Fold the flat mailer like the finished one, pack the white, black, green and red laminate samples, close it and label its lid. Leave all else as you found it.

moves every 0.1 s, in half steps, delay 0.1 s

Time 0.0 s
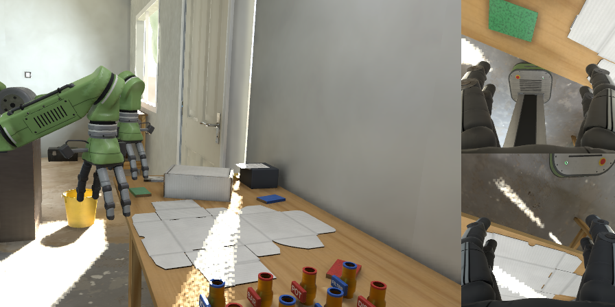C510 R432567461500600500432500573126t518426647i518574647m482574647r482426647e361532445 L424567545500600500568500427126t518574647i518426647m482426647r482574647e350520529

R497498500 L497498500
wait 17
R499498504 L493498504500492500500t500499500i500501500m500501500r500499500
R501492527501500501500t500506500i500494500m500494500r500506500 L473492518497456497500t500494500i500506500m500506500r500494500
R502486551504500504500t500512500i500489500m500489500r500511500 L452486536496418496500t500488500i500512500m500512500r500488500
R502482565504500504500t500511500i500489500m500489500r500511500 L437484547494396497500t500489500i500512500m500512500r500488500
R502482568506500503500t500509499i500490499m500490499r500511499 L436482549490390498500t500491500i500511500m500511500r500489500
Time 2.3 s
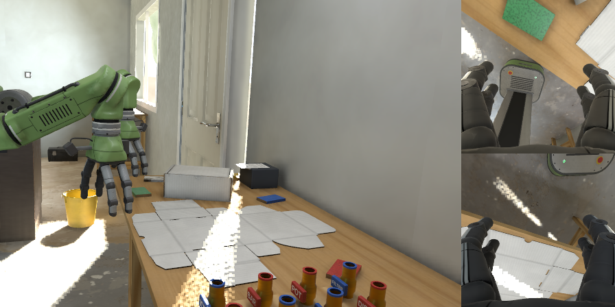C510 R432565468498600502432497574114t518435647i518565647m482565647r482435647e365529446 L418566550502600498591497458114t518565647i518435647m482435647r482565647e344524531

R505482568507500504500t500506500i500489500m500489500r500511500 L436482549490390498500t500494500i500511500m500511500r500489500
R505482565507500504500t500505500i500489500m500489500r500511500 L437484547490392501500t500495500i500511500m500511500r500489500
R505482565507500504500t500505500i500488500m500488500r500512500 L439484546489390503500t500495500i500511500m500511500r500489500
R505484565507500504500t500507500i500489498m500489498r500511498 L439484546487390504500t500493500i500511497m500511497r500489497
R506482564507500504500t500508500i500489493m500489493r500511493 L437484547486390506500t500492500i500511493m500511493r500489493
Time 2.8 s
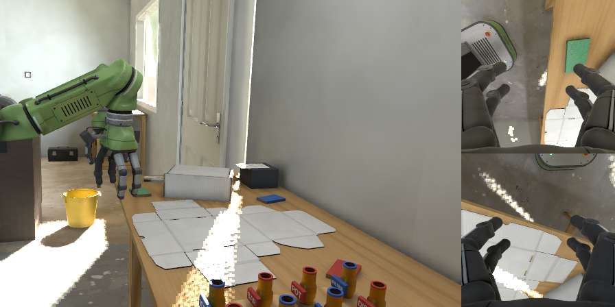C510 R434561486494600506433491573087t518445647i518549647m482549647r482452647e374525450 L402561562507600493585498553087t518555647i518452647m482452647r482549647e333529536

R505482565507500504500t500508500i500488487m500488487r500512487 L437484547486392506500t500491499i500512487m500512487r500488487
R505480565507500504500t500509498i500488486m500488486r500512486 L437482547484394507500t500491497i500512486m500512486r500488486
R505482565507500504500t500509494i500489490m500489490r500511490 L437482547484392507500t500491494i500511491m500511491r500489491
R505482565507500504500t500509491i500489496m500489496r500511496 L439484546484392510500t500491490i500511496m500511496r500489496
R505484565507500504500t500510488i500490499m500490499r500510499 L439484546483392511500t500489487i500510499m500510499r500490499
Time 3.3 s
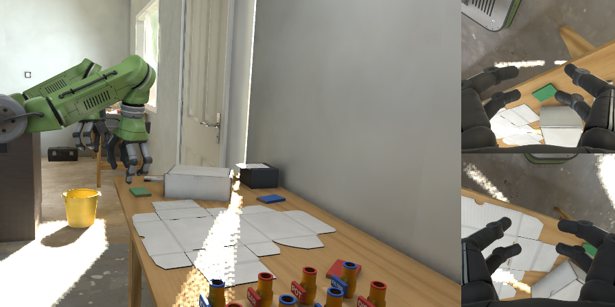C510 R435557503489599511433484573054t518459643i518530631m482530631r482471631e382521457 L386557575512599489504511599054t518540642i518471631m482471631r482529631e322525538

R506482564507500504500t500511490i500489500m500489500r500511500 L439484546480394511500t500489490i500511500m500511500r500489500
R505482559506500503500t500509493i500495500m500495500r500505500 L442484543482400510500t500492495i500505500m500505500r500495500
R501488538t500507497i500495500m500495500r500505500 L462490526487436507500t500493498i500505500m500505500r500495500
R498494513503500500500t500507499 L486496508496476504500t500493499
R499498499t500506500 Lt500494500
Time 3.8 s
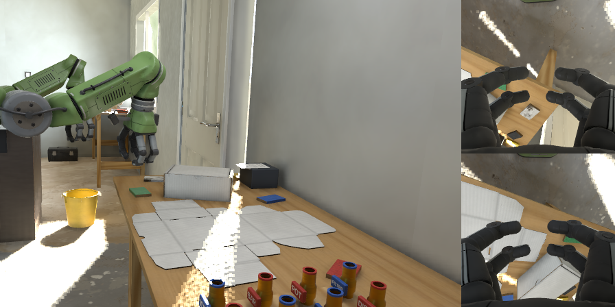C510 R437554517486598514433480572030t518473631i518519631m482519631r482481631e388520464 L374554584515598484434521572030t518527631i518481631m482481631r482519631e317520540

Rt500506500e493466493 Lt500495500e493468490
Rt500505500 Lt500495500
Rt500501499i500498499m500498499r500502499 Lt500498499i500503499m500503499r500497499
Rt500503498i500493497m500493497r500507497 Lt500497498i500507497m500507497r500493497
Rt500502500i500501500m500501500r500499500 Lt500499500i500499500m500499500r500501500
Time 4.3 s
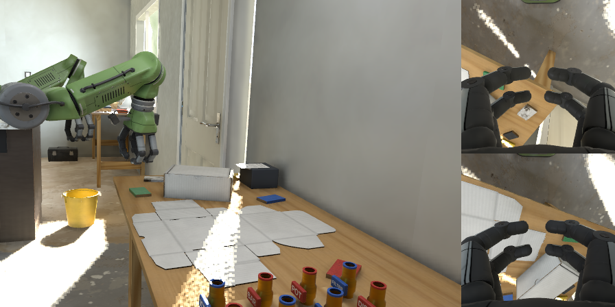C510 R437554517486598515433479572019t518481630i518516630m482516630r482484630e387516462 L374554584514598485433521572018t518518630i518484630m482485630r482516630e317520540

Ri500502501m500502501r500498501
L496498499
R499498496
L497498497
hold
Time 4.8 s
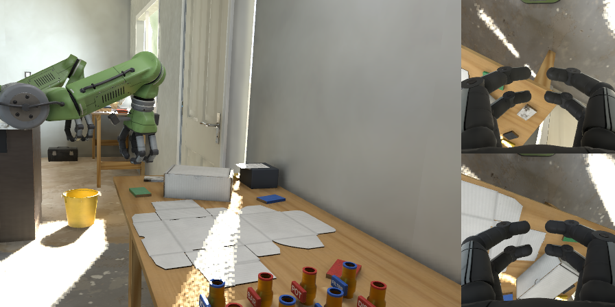C510 R437554517486598515433479572018t518483631i518517631m482517631r482484631e387516462 L374554584514598485433521572018t518517630i518483631m482483631r482517631e317520540

hold
hold
B501497498
B503489492
B505478482
B507466473
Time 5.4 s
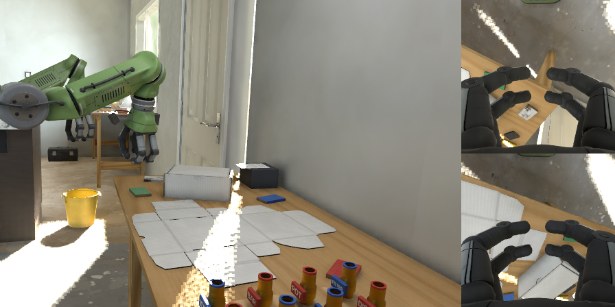C510 R438553516487598515434480572018t518483631i518517631m482517631r482484631e388516461 L376554583514598484434521572019t518517630i518483631m482483631r482517631e319520539

B509455465
R507502490 B511447459
B512441453
B513438451
B513438451
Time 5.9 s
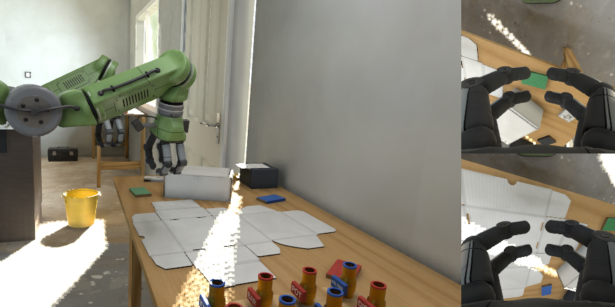C510 R466554480489598517445479581018t518483631i518517631m482517631r482484631e410516430 L415554556511598483445521581019t518517630i518483631m482483631r482517631e355520519

B512441454
B511446457
B509453462
B508462469
B506472478
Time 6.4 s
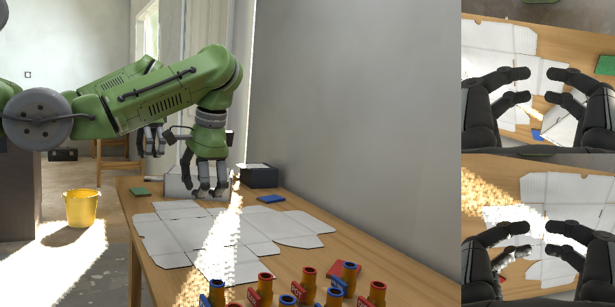C510 R489554439491598519459479589018t518483631i518517631m482517631r482484631e425516401 L450554522508598481459520589019t518517630i518483631m482483631r482517631e384520496

B504484487
hold
hold
hold
hold
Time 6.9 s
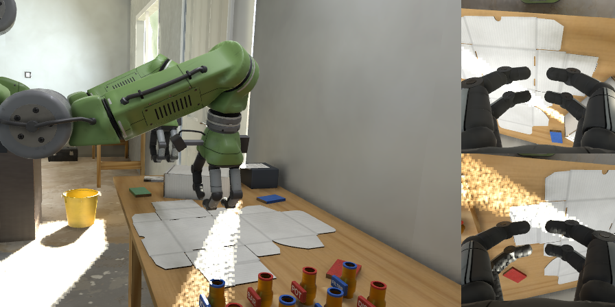C510 R493553431492598519461479590018t518483631i518517631m482517631r482484631e427516396 L456554515508598481461521590019t518517630i518483631m482483631r482517631e388520492

hold
hold
hold
hold
hold
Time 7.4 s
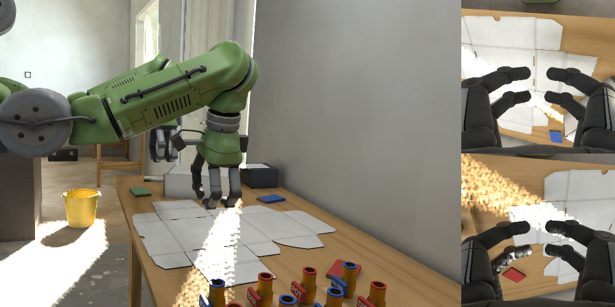C510 R493554430492598519462479590018t518483631i518517631m482517631r482484631e427516396 L457554514508598481461521590019t518517630i518483631m482483631r482517631e388520492

hold
R474536511e501498501 L477538503e482522493
R452574522e482502498 L460576502e461540485
R437592528e468504495 L450598501e452552480
R439588526 L453594504
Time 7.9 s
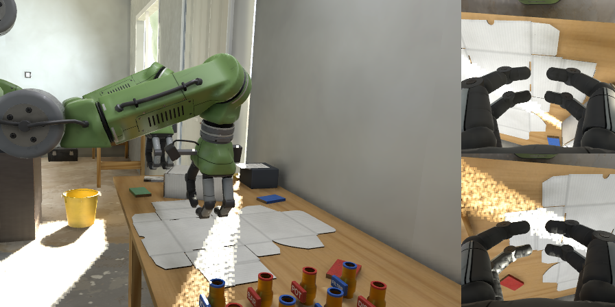C510 R487563434491598518461479590018t518483631i518517631m482517631r482483631e420517395 L452564515508598481461521590019t518517630i518483631m482483631r482517631e381526490

R446594522 L459596504
R459592518501502499500 L469592503
R477582511 L483580500
R490568504 L494562500
R497550500 L500544500
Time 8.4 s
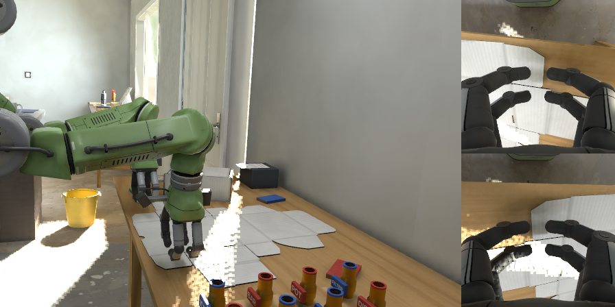C510 R477586438492598519462480590018t518483631i518517631m482517631r482483631e412526393 L444587516508598480461521590019t518517630i518483631m482483631r482517631e375536487

R497534497 L497532500
R497518497 L496516499
hold
Rr500498501 L497506497
Rt500498502
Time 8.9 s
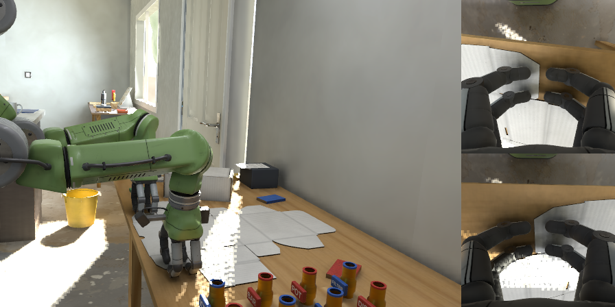C510 R477592438493598519462480590016t518484629i518517631m482517631r482485630e412528393 L444592516508598481462520590018t518516629i518483631m482483631r482516630e375537486

R496506501 L500506497t500501502
R493504507r500497502 L503502489r500502502
R491502514t500498502r500497502 L506500483
R493502515t500498502 L507500482499502499500t500501502
R493500513501498501500t500498502 L502500484499500499500
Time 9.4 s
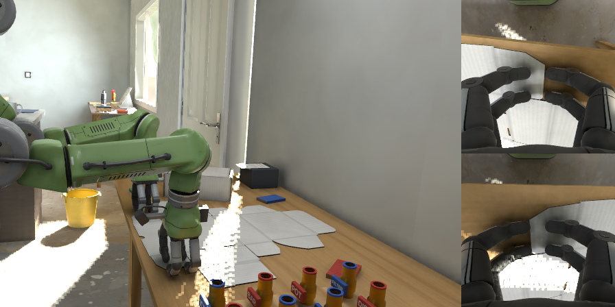C510 R476591440493598519462480590018t518483630i518517631m482517631r482482630e412528393 L445592514508598482462520590018t518517631i518483631m482483631r482517631e375538486

R490496501501488501500 L486498480497494500500
R490492496501480501500 L469498474497488500500
R490484496501484501500t500502500r500502500 L459496470499486499500r500498500
R492474500r500504499 L459492470500486500500t500497499r500498499
R490466507t500504499r500505499 L475484477t500496499r500497499
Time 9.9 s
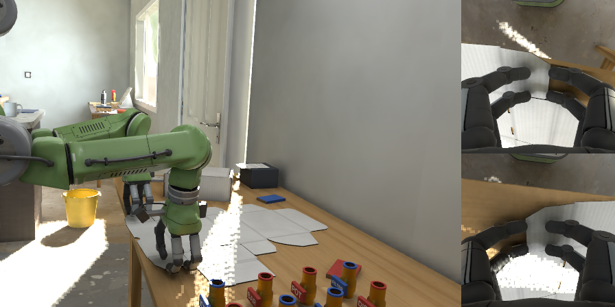C510 R475589440490598518453479586022t518479633i518517631m482517631r482479633e412526393 L438591509510598482454520586021t518520633i518483631m482483631r482520633e366539481

R489460514500498500500t500505498r500506498 L492474486t500495498r500496498
R486458525t500506497r500507497 L503468486
R481458535t500507497 L507464482t500493497r500494497
R473464546t500507497r500508497 L514458472497500500500t500493496
R467476552t500503498i500497498m500497498r500504498 L519458462t500492496r500493496
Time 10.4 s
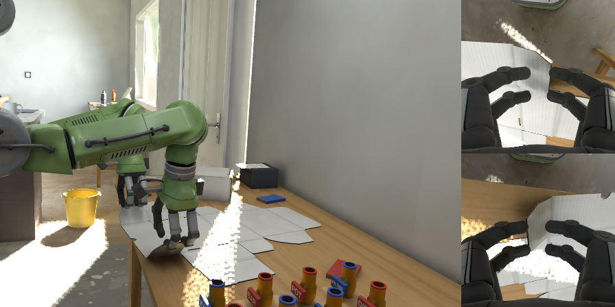C510 R472577446491598518453480586017t518484629i518517631m482517631r482484629e412523394 L438582506510598483453520586021t518520631i518483631m482483631r482520631e366536481

R466492553t500502500i500494497m500494497r500504499 L523466455t500496498i500503499m500503499r500495498
R468506551i500493497m500493497r500503500 L523476455t500498499i500506497m500506497r500496498
R473526546t500501501r500503500 L522486456t500499500i500506497m500506497r500497499
R476542541t500499502i500499500m500499500r500500501 L519492462t500498500i500505497m500505497r500496499
R477546537t500496503i500506503m500506503r500492505 L514496469t500499501i500502499m500502499r500497500
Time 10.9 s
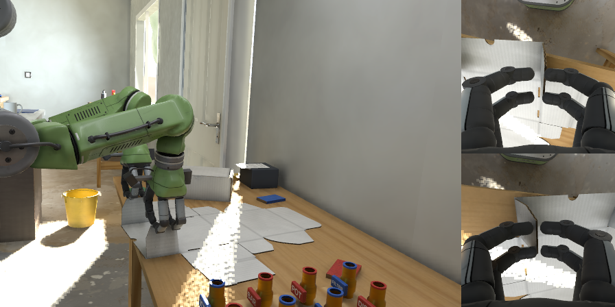C510 R464580459490598517453480586007t518487628i518510628m482510628r482490627e413525398 L444576496510598482453520586009t518513627i518489628m482489628r482513627e369535481

R480542531i500507503m500507503r500491505 L510500476i500499501m500499501r500500501
R484544521i500506502m500506502r500491504 L506502483t500502502i500497502m500497502r500502502
R491540511i500503501m500503501r500494503 L503502489r500503502
R501508493t500499500i500501500m500501500r500496502 L503504492t500503502i500497501m500497501
R510470476e497484491 L503506492t500503502r500503502e500504500
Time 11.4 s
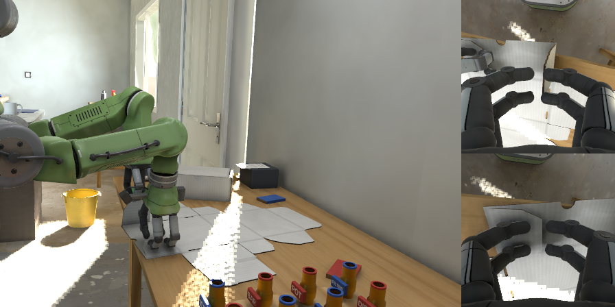C510 R462589464490598518453480586018t518484630i518517631m482517631r482482630e413529399 L446576492510598482453521586010t518513628i518487629m482487629r482512628e369536481

R516450468r500498501e499478490 L504512487i500498501m500498501r500503502e499506499
R520442466r500501500e500488494 L507520482t500503503e499506499
R536434465i500499500m500499500r500503499 L510532476r500504503
R553428468 L513536473t500502502i500498501m500498501r500504503
R577442478r500503499 L514534472r500503502
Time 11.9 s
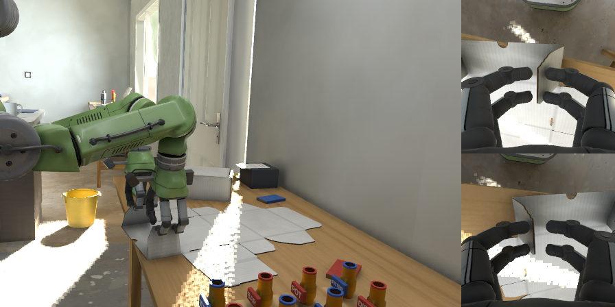C510 R470574455490598518453479586019t518483630i518518631m482517631r482481632e415524398 L449582488510598482453520586015t518516630i518485630m482485630r482516630e370538480

R593470490e569460530 L512536475t500501500r500503501e501510499
R605488498r500501499 L509540480r500502501e499512499
R607498501 L504538490
R606510508 L493506507
R602520515 L484468524
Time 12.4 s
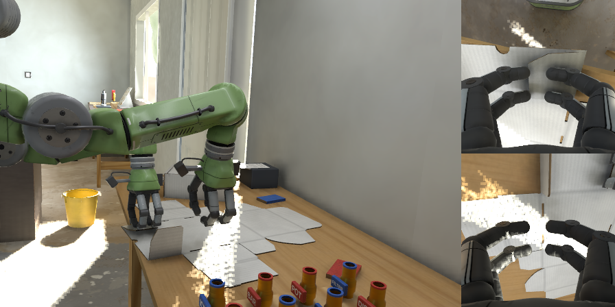C510 R496571455489598518453479586019t518483630i518517631m482517631r482483631e435516406 L451589484510598482453520586018t518517630i518483631m482483631r482517631e370540480

R596532521 L478450532
R593538524 L481444535r500499500
R590546524 L495430541
R579550521 L512424550
R551554515 L533444565
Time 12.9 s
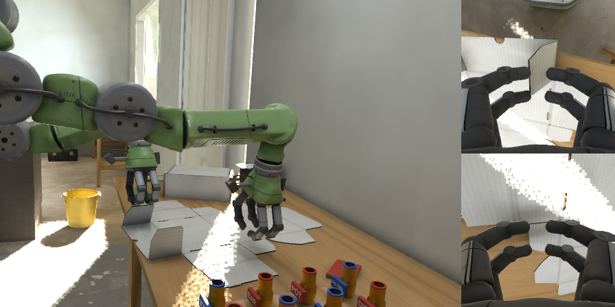C510 R520582460489598518453479586019t518483630i518517631m482517631r482483631e458510415 L449573495510598482453521586018t518517630i518483631m482483631r482517631e372534482

R524554507 L547474580
R506548503 L554492587
R500534500 L557498587
R497516500 L561510583
L566522576
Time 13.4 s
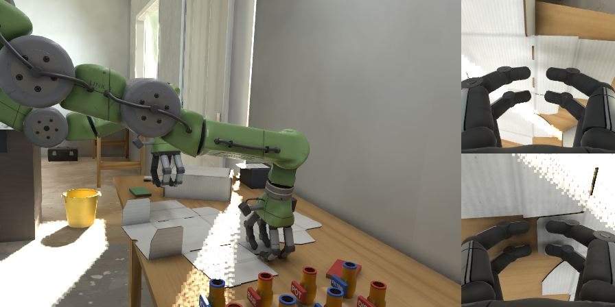C510 R524591461490598518453479586018t518483630i518517631m482517631r482484630e463509417 L461570514509598481453521586018t518517630i518483631m482483631r482517631e387530491

L569534570
R496504499t500500501 L570540566
Rr500499501 L567546560
L560550553
L538554533
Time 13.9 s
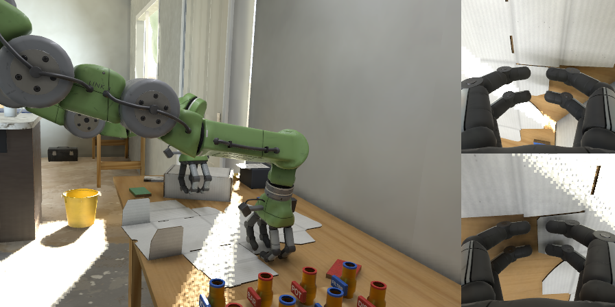C510 R524591461491598518453480586017t518484630i518517631m482517631r482484630e462510417 L480582533509598481453521586018t518517630i518483631m482483631r482517631e408523505

Rt500499502 L518554516
L504546501
Rt500498502 L500534497
R493504499r500498502 L500518497
L499506499
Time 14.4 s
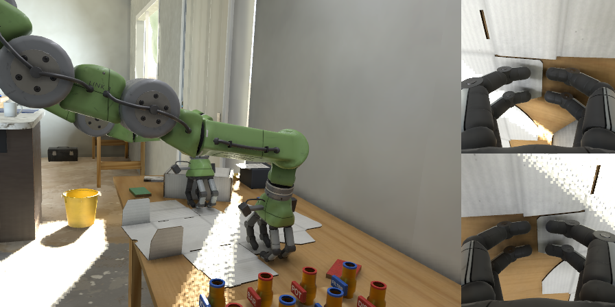C510 R524591461491598518453480586018t518484630i518517631m482517631r482483630e462510417 L483592535510598482453521586018t518517630i518483631m482483631r482516630e410524507

hold
hold
R490504510t500498501 L500502492500498500500t500501501
R488504520501498501500 L502500487r500502501
R487504521r500499501 L503500486
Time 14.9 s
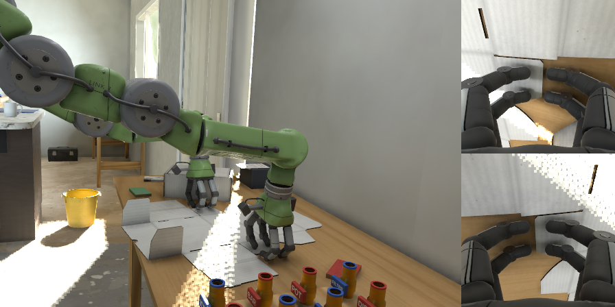C510 R523591463490598518452480585019t518483631i518517631m482517631r482483631e463509418 L483592534510598482452520585018t518517630i518483631m482483631r482516630e410524506

R489502514 L504500487
R490498507 L503494492
R490492504 L501490493
R490484504t500502500r500502499 L500482494
R491474506 L500474492t500497499r500497499
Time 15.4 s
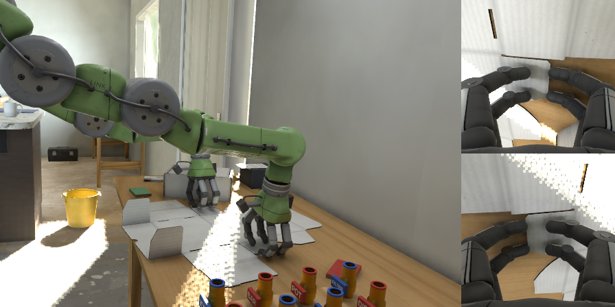C510 R523590465490598518452479585022t518480632i518517631m482517631r482479633e462509419 L484590533510598482452520585021t518520632i518483631m482483631r482520632e410524506

R489466508t500504499r500504498 L503464486
R484460515t500505498r500505497 L506460480t500496498r500496498
R480458525r500506497 L512456472t500495498r500495498
R476458535t500506497 L516458462t500494498
R468466545t500506498r500506498 L520466455t500494498r500495498
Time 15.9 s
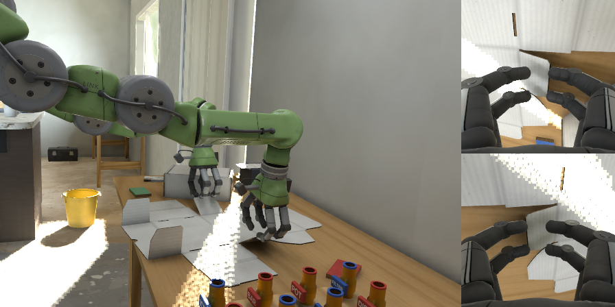C510 R521581468491598518452480585021t518480631i518517631m482517631r482481631e460508419 L486581530510598483452520585020t518519631i518483631m482483631r482519631e411523505

R466476551501500499500t500506499 L522478454499498499500r500496499
R463490553504500493500 L520488458500498497500
R463504553507500490500t500501501 L516494462501500493500
R464522549509500486500t500498502r500499501 L512496469503500492500t500501502r500501501
R468540542509500486500t500496504r500497501 L509500475503500494500
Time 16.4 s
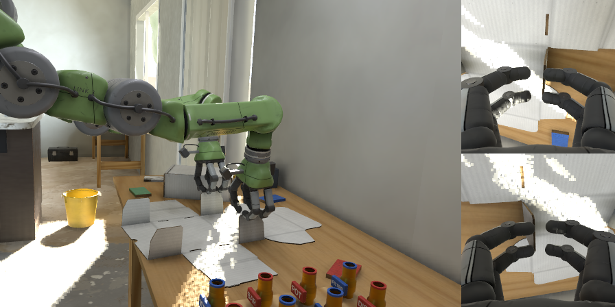C510 R513577482498598522450480584013t518488628i518517631m482517631r482486629e451512423 L491575520514598484453521586014t518513628i518483631m482483631r482514629e412523499

R473546535509500489500t500495504r500497501 L507502482501500496500t500503503r500503501
R478542529506500492500t500496503 L504504487t500504503
R483544522 L502506490501500499500t500505503
R490542513 L502508490501500499500t500505504
R503508494500500503500t500498501 L504514487501500496500t500506504
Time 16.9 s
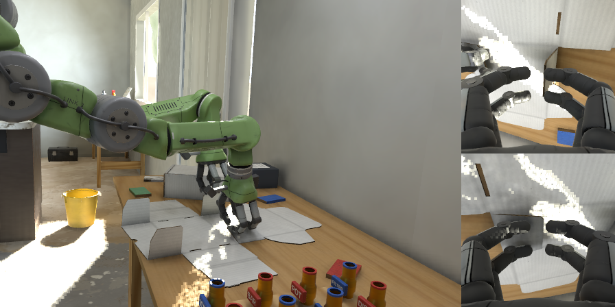C510 R508587489503597525449480584018t519483632i518517631m482517631r482484630e447518424 L493575517516598485453521586015t518514629i518483631m482483631r482517630e411524498

R512474477499500507500t500498501 L506522480504500493500
R519454468497500508500 L509532475504500490500t500507505
R519444462494500508500t500497500i500502500m500502500r500497501 L513530470506500489500t500503502
R517434452493500513500t500495499i500506500m500506500r500493501 L513532470504500490500
R518428438491500514500 L510536473t499500500
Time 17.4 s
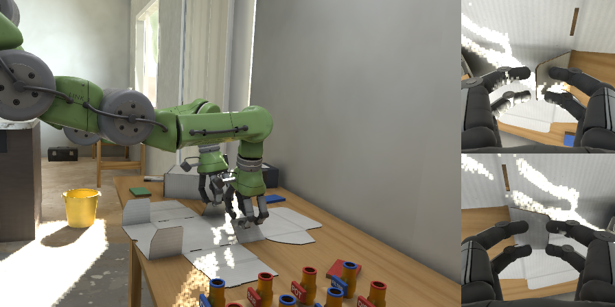C510 R513578481496598522451479584024t519479632i518519631m482519631r482481631e451513423 L496583511523597489454521587022t518520633i518483631m482483631r482517630e408529494

R515444418493500513500r500496500e521464473 L507540479t500499499e503506494
R509470404 L503534489t500498499
R503494394499498504500 L493504507499500501500t500498499
R495504392 L486472522497500506500t500499500
R488516394500496503500 L481452532496500507500t500499500
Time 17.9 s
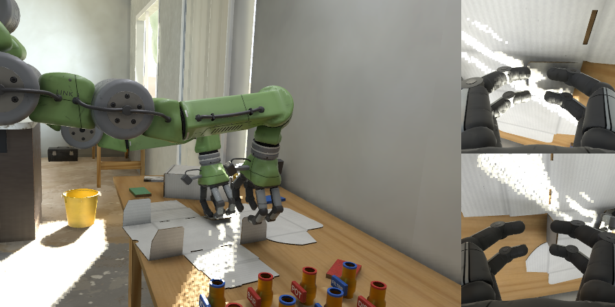C510 R515571457490598519451478585030t519477631i518523631m482523631r482477631e451512411 L496587511521597488454521586019t518518631i518483631m482483631r482517630e409529494

R484526398500494503500 L478444535494500508500t500502500i500497500m500497500r500503501
R480534399503492503500 L470434535493500513500t500505500i500493500m500494500r500506501
R477536402503492503500 L461426538491500517500t500505499i500494500r500506500
R477540408503492503500 L442444546494500514500
R481544421503492503500 L422474552i500499500
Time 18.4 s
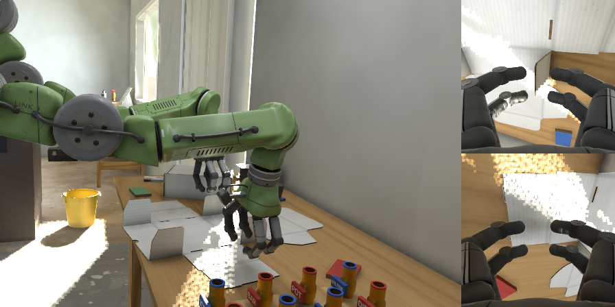C510 R510579431487597521447475581031t519477631i518523631m482523631r482477631e443518399 L487571521512598483452521585030t518522631i518477631m482478631r482522631e410523500

R488548448 L409498553
R492550474 L408506551499502501500
R496542493 L406518544496504501500
R499534499 L406530539496508501500
R499518501 L405536534496508499500
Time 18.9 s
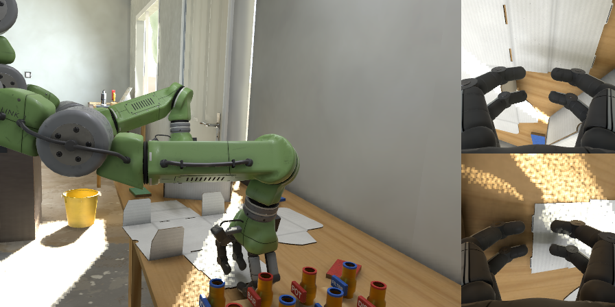C510 R509591424485597521445474579030t519477631i518523631m482523631r482477631e442522396 L464574533511597480454523586030t518523630i518477631m482477631r482523630e395528501

L406536533496508499500
L412540530497508500500
Rr500499500 L426544525497508500500
Re506494500 L453550515e477506494
L479550507
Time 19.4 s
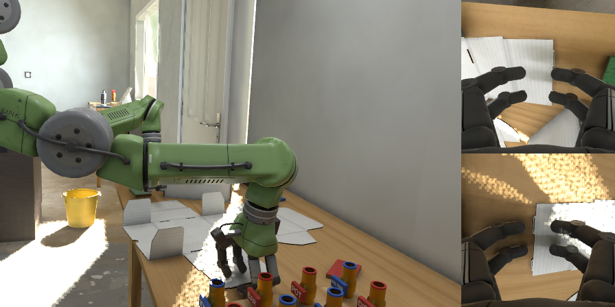C510 R509591424486597521445475580030t519477630i518523631m482523631r482477630e442522396 L445583539511596476460526588030t518523630i518477631m482477631r482523630e384532500

L494542500
L499530499
L500516497
hold
L499504499t500501501
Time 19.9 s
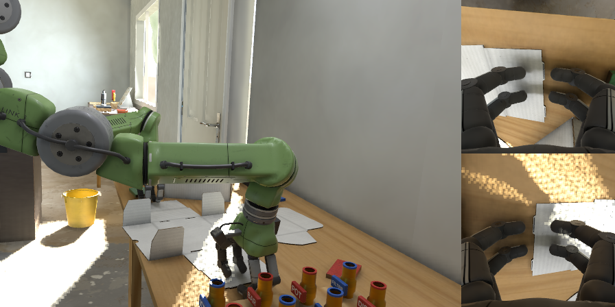C510 R509591424486597520445475580030t519477630i518523631m482523631r482477630e442522396 L443591540511597477460526588030t518522630i518477631m482477631r482523630e383534499

hold
Rt500499501 L500504497
R491504511 L504502493
R486502520 L506502489
R484502521 L506502486t500501501
R489502517 L506502486
